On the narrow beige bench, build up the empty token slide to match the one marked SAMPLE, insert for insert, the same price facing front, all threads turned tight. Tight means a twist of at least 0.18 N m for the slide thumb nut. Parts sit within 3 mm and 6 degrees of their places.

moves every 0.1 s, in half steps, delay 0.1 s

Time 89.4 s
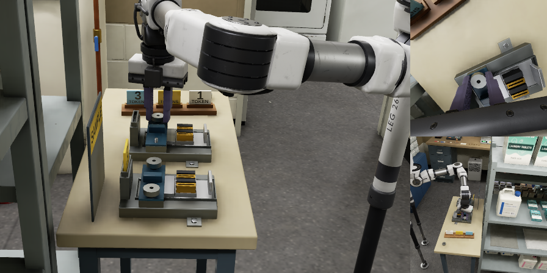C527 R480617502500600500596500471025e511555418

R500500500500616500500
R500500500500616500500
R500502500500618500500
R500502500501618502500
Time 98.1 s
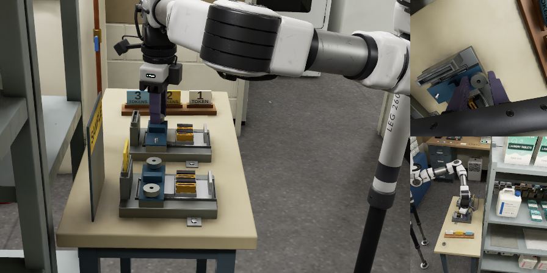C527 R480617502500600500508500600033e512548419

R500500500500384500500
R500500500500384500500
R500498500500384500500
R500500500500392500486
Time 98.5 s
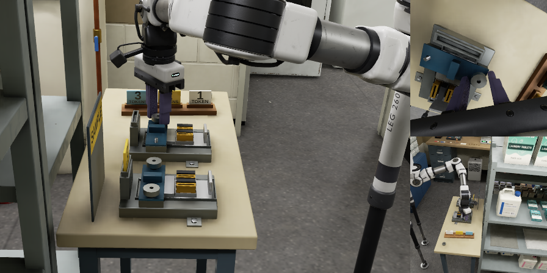C527 R480617502500600500429500570033e513543420

R500500500499430498500
hold
R499500498500496500500
hold
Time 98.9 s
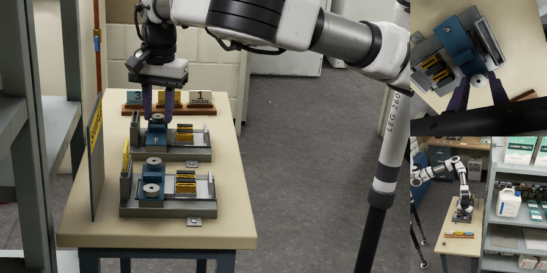C527 R480617503500600500403500525033e514539422

hold
hold
R500500500500500500492
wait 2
R500500500500546500500
R500500500500592500500
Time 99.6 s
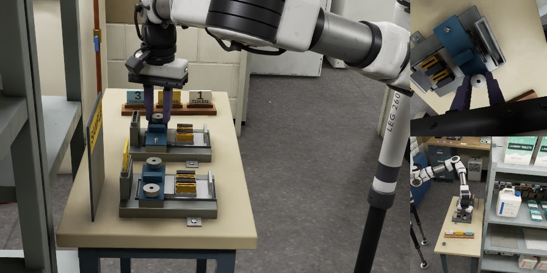C527 R480617502500600500404500529025e514539421

R500500500500608500500
R500500500501610502500
R500500500501610502500e496530491
R500500500500610500500
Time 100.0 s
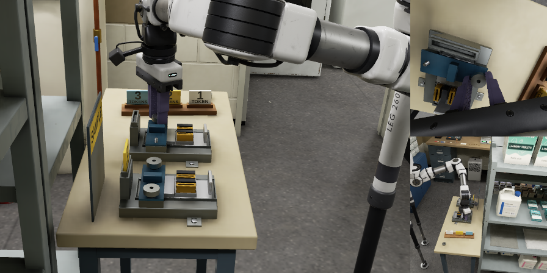C527 R480617502500600500455500589025e513544420

R500500500502610499500
R500500500502610499500
R500500500500610500500
R500500500501610502500
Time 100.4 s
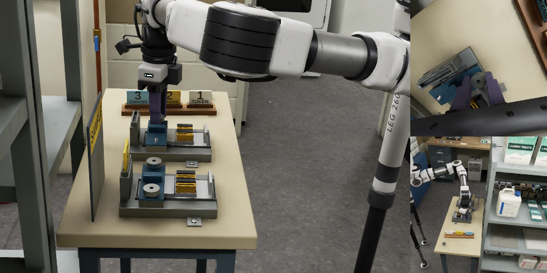C527 R480617502500600500535500594025e512549419

R500500500501612502500
R500500500500612500500
R500500500500610500500
R500500500500610500500
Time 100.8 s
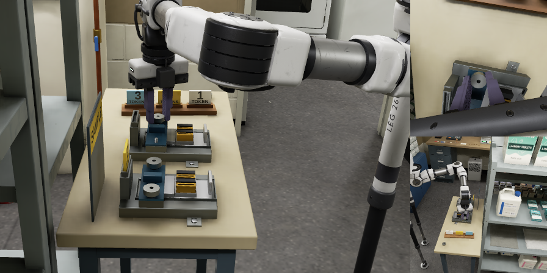C527 R480617502500600500593500537025e512553418

R500500500500610500500
R500500500500610500500
R500500500500610500500
R500500500500610500500
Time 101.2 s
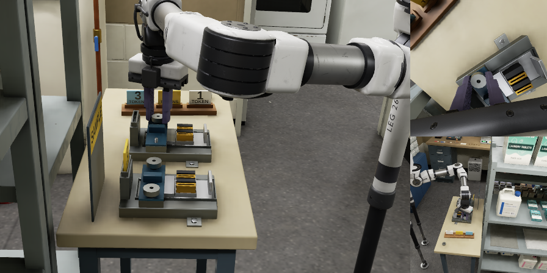C527 R480617502500600500590500457025e511556418

R500500500501610502500
R500502500501610502500
R500502500500610500500e499516498
R500502500500610500500
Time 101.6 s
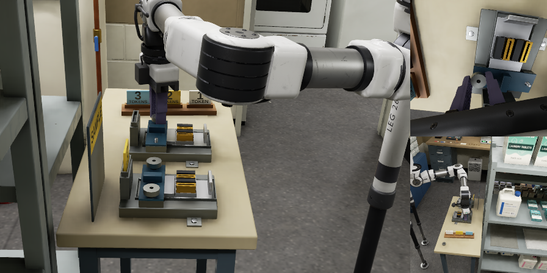C527 R480618502499600500530500405025e511558418

R500502500500612500500
R502502499500612500500
R502502499500610500500
R502502499500602500500
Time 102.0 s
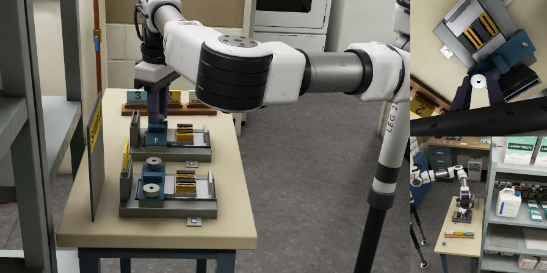C527 R480618502500600500450500413025e511561418

R500500500500458500500
hold
hold
hold
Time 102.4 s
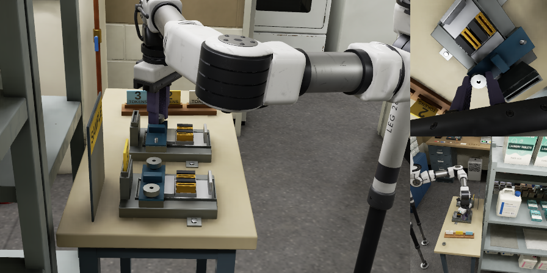C527 R480618502500600500456500410025e511560418

hold
R500500500500516500500
R500500500500534500500
R500500500500540500500
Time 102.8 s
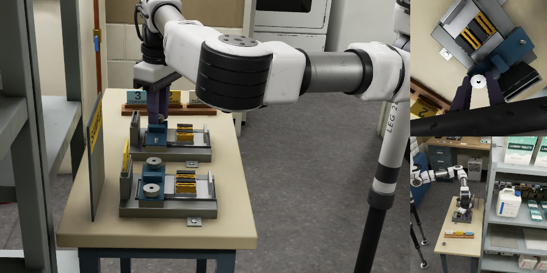C527 R480618502500600500450500413025e511560418

R500500500500534500500
R500500500500522500500
hold
hold
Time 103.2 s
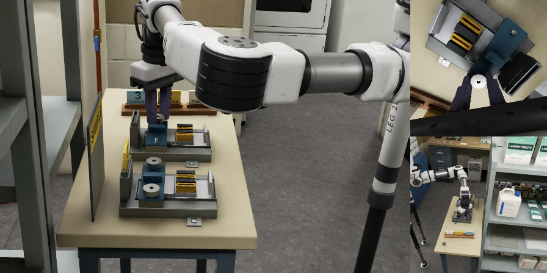C527 R480618502500600500434500424026e511561418

R500500500500502500510
hold
hold
hold
hold
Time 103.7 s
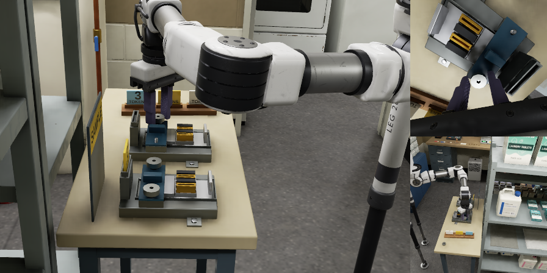C527 R480618502500600500434500425036e511561418

hold
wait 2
R500484500
R502466504500496500503
R508450521500478500500
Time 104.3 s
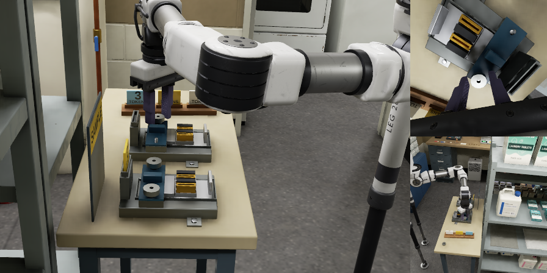C527 R480616502500600500434500425036e511560418

R517446541500456500500
R529458566500430500500
R538476586499408498500
R542490595499398498500
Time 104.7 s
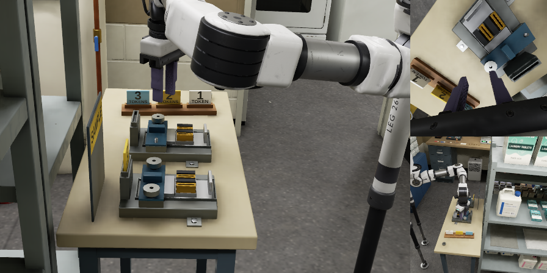C527 R484606511499600500461500408039e509553425

R542500595500396500500
R545510596500396500500
R542516595500396500500
R542522595502396499500
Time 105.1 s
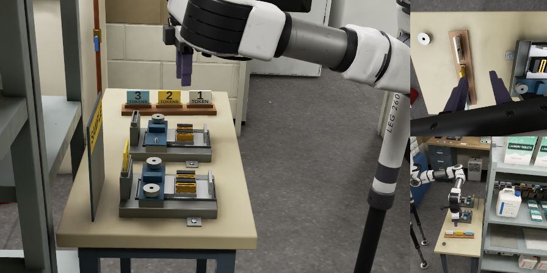C527 R493606532500600499536499407039e505548443

R542528595502396499500
R540534590500402500500
R536540581501412502500
R527542558501436502500
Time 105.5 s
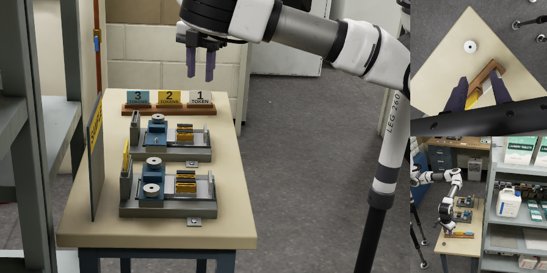C527 R502612552500600499590499457039e504547463

R516540534500460500500
R508532516502480499500
R503522505
R500510500
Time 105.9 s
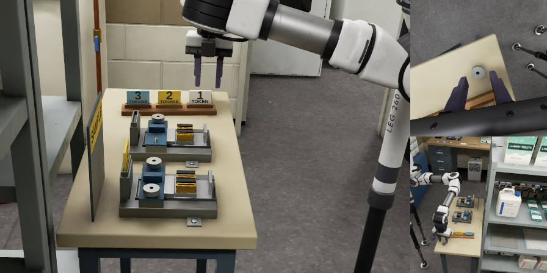C527 R506620561500600500600500490039e505550472

hold
hold
R497506499500494500500
R496512500498488501500
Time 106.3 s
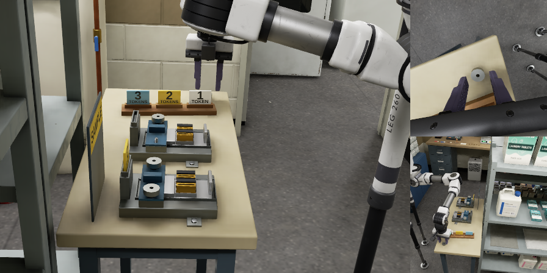C527 R506621561500600500600500490039e504550472

R498518501498490501500
R500522500500496500500
R500520500
R500514500
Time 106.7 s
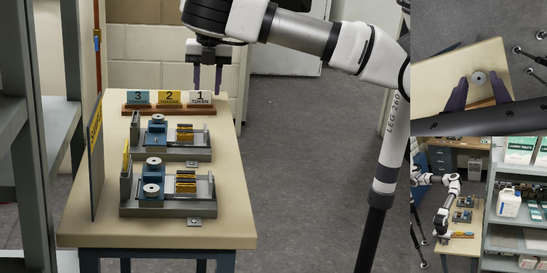C527 R505625561500600500600500497039e504552473

R500506500
hold
R500500500500500500475
hold
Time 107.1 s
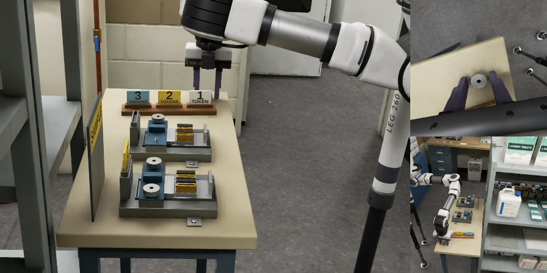C527 R505627561500600500600500497039e504553473

hold
hold
hold
hold
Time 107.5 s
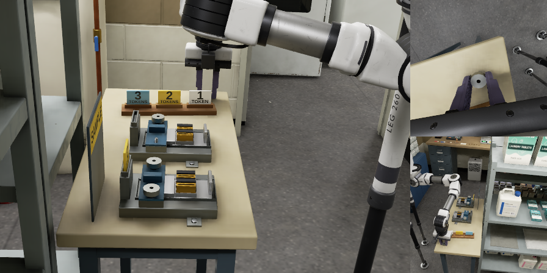C527 R505627561500600500600500497025e504553473

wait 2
R500490500
R499478498500496500500
R494454487500486500500
R489436472500470500500
R483432444500442500500
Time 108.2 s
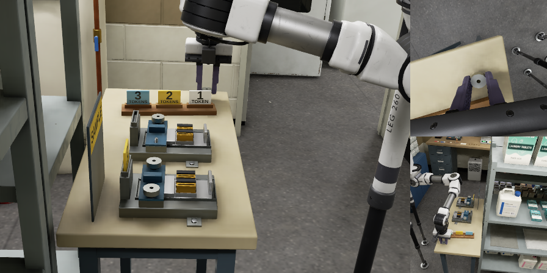C527 R505622560500600500600500501025e504550471

R475438419500416500500
R470450404499402498500e510462407
R469464402499398498500e508486404
R469474402499396498500e511496405
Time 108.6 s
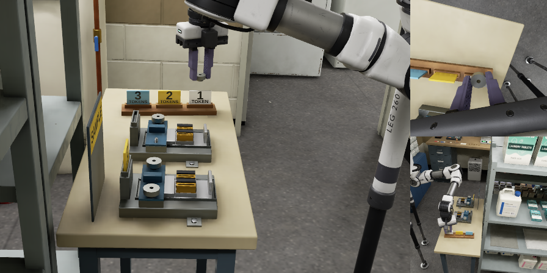C527 R500608544500600500584500555025e506540455

R469482402499396498500e513506405
R469486402500396500500e522498410
R468490404500396500500e525500413
R468494403499398498500e527506417
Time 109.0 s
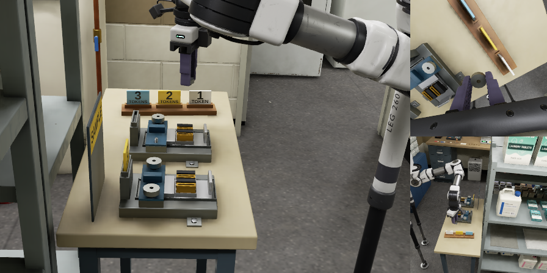C527 R494604523500600501521499598025e509540434

R469498402499398498500e534498422
R469504402497396499500e541486428
R470506404498398501500e536508430
R471512405500400500500e535518433
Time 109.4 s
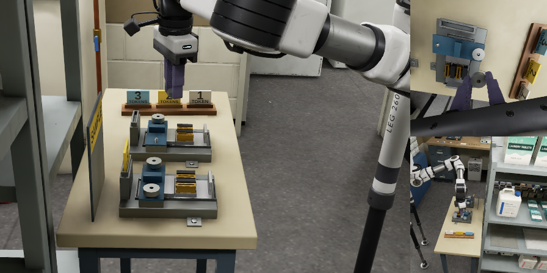C527 R487604502500600500446500584025e517539416

R472522412500406500500e537506443
R479528431499428498500
R485532454500452500500
R493532477500474500500
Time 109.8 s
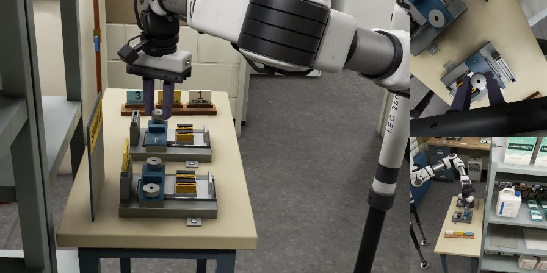C527 R481608483500600500405499533025e524541404

R499528494
R500516500
hold
hold
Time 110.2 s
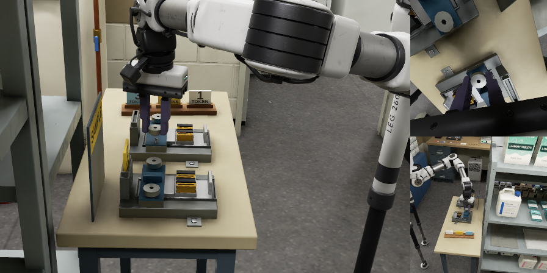C527 R480614480500600500402500521025e525543402

hold
R502500499
R504504498498500501500
R504508498
R503510501
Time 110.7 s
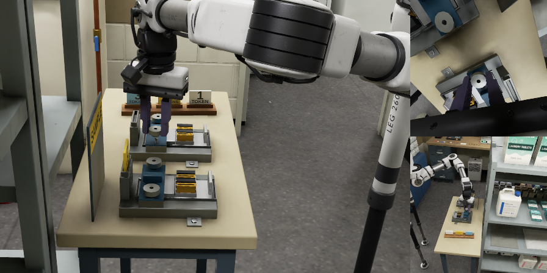C527 R481614480499600500402499522025e525543402

R501510502
R500510500
R502508499
hold
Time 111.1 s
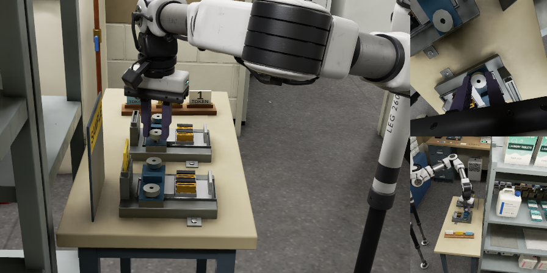C527 R481616480499600500402499522025e524544402

R500502500
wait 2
R500500500500548500500
R500502500500596500500
R500502500500614500500
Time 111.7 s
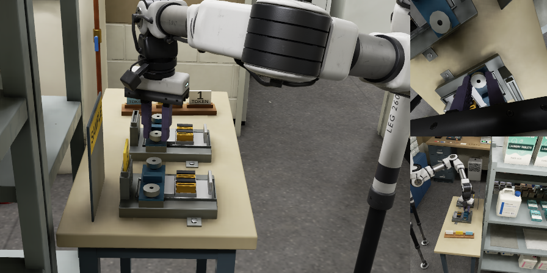C527 R481617480499600500406499535025e524545402

R500502500500614500500
R500502500500614500500e496528495
R500502500498614501500
R500502500498616501500
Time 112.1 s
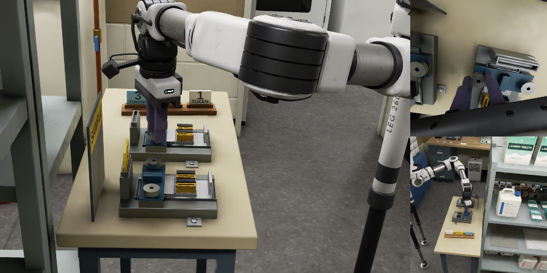C527 R481617480500600500465500594025e524550401

R500502500500616500500
R500502500500614500500
R500502500500614500500
R500502500500616500500
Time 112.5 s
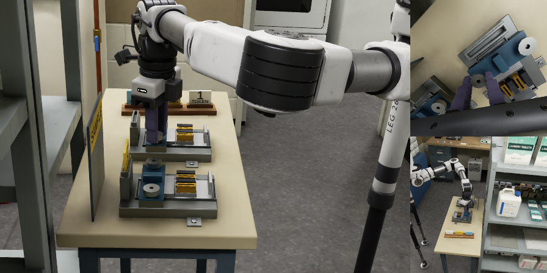C527 R481617480499600500548501588025e523554400

R500502500498610501500
R500502500498582501500e497516499
R500502500500554500500
R500502500500542500500
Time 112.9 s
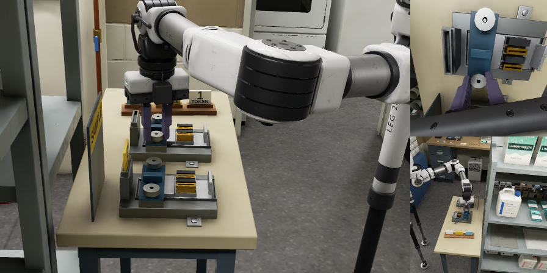C527 R481617480500600499595501530025e523557400

R500502500500538500500
R500502500500538500500
R500502500500542500500
R500502500500570500500
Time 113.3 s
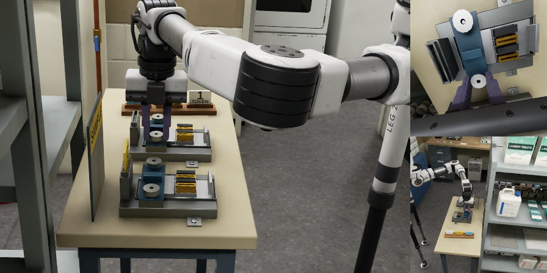C527 R481617480500600500600500500025e523558400

R500502500500598500500
R500502500500612500500
R500502500500614500500
R500502500500614500500
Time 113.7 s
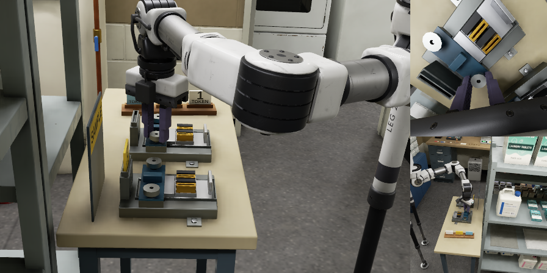C527 R481617480500600500579500439025e522560400

R500502500500610500500e498516501
R500502500501584502500
R500502500501554502500
R500502500500540500500
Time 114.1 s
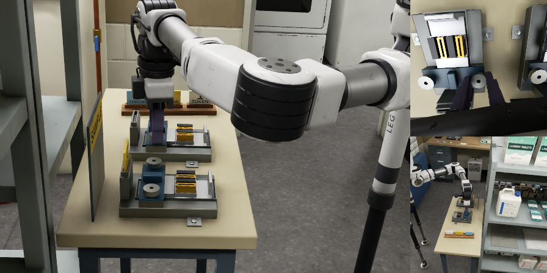C527 R481617480500600500515500401025e522562400

R500502500500538500500
R500502500500538500500
R500502500500542500500
R500502500500570500500
